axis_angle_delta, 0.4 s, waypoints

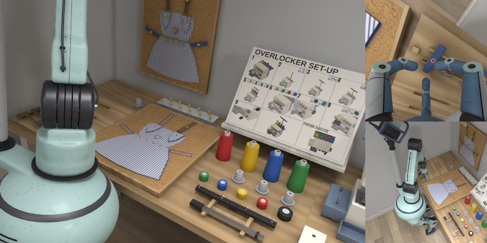R 206 251 25, 0 -1 -100, 6 100 -1, 38, tips 0 -27 133, 24 13 132, -23 13 133. Base. Camera -525 -574 668, 78 40 -49, 50 -86 9

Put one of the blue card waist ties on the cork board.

position: -1.4 1.7 -0.1; rotation: 0.71 0.70 -0.06 0.5; gripper: 3.7; thumb: 0.0 0.0 0.0; index: 0.0 0.0 0.0; middle: 0.0 0.0 0.0
base: -0.1 0.0 0.0
